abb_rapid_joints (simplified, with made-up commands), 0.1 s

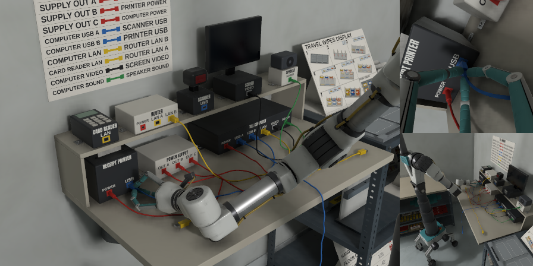R joints 33 18 -70 66 -39 -70 -68, 734 -182 878, 86 -43 -29, -23 19 -95, 6, tips 0 -12 200, 6 4 199, -8 2 199. Torso joints 482. Base. Camera 107 860 1621, 35 -84 -42, -93 -38 -1
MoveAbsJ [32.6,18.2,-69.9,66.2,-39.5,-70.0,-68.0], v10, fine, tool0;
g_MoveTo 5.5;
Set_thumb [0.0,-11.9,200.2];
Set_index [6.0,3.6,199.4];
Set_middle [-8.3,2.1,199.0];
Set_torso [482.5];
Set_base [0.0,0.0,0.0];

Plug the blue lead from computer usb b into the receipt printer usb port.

MoveAbsJ [33.0,18.1,-69.8,65.2,-39.3,-69.5,-67.7], v50, fine, tool0;
g_MoveTo 0.0;
Set_thumb [0.0,-5.9,199.2];
Set_index [5.0,3.6,199.4];
Set_middle [-4.7,-3.0,197.3];
Set_base [0.0,-0.1,0.0];
